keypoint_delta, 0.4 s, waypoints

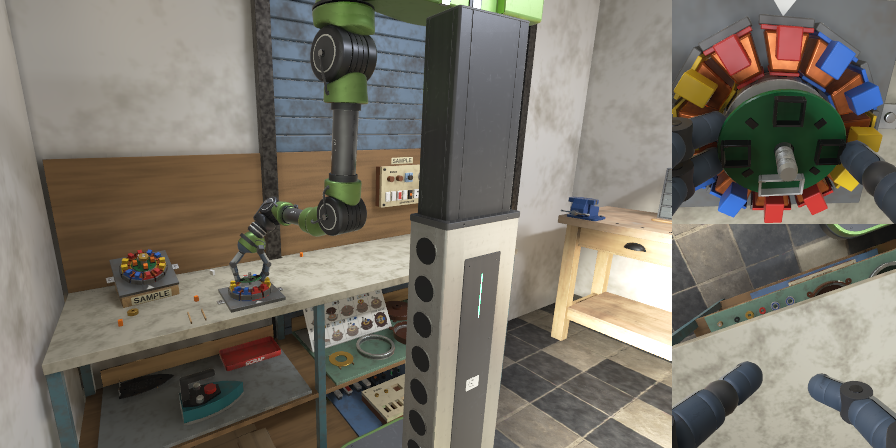R 534 221 1419, -1 100 0, -96 -1 -27, 66, tips 0 -21 146, 12 104 128, -12 21 147. L -292 450 1133, -10 99 -6, -87 -12 -48, 65, tips 0 41 145, 12 -40 146, -12 -41 146. Base. Camera 519, 0 23 97, 100 1 0

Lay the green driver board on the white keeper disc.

R500500500496500498505500501t500500500i500500500m500500500 L500500500504501502496500498t500501500i500499501m500499501 B500500500
